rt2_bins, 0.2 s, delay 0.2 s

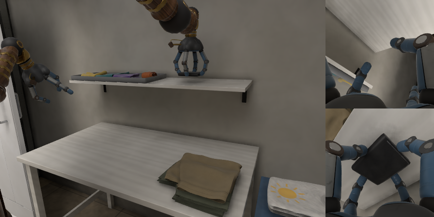R 896 -213 434, 0 1 -100, 100 -1 -1, 84, tips 0 -49 178, 61 0 178, 0 54 178, -62 0 178. L 510 404 348, 53 -2 -85, -84 -5 -53, 69, tips 0 44 179, 146 0 157, 0 -45 179, -146 0 158. Base. Camera -216 -629 545, 85 45 -25, 46 -89 -3

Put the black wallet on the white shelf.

0 128 128 127 128 128 128 165 128 128 128 128 128 128 128 128 128 128 128 128 128 128 128 128 128 128 164 128 128 128 128 128 128 128 128 128 128 128 128 128 128 128
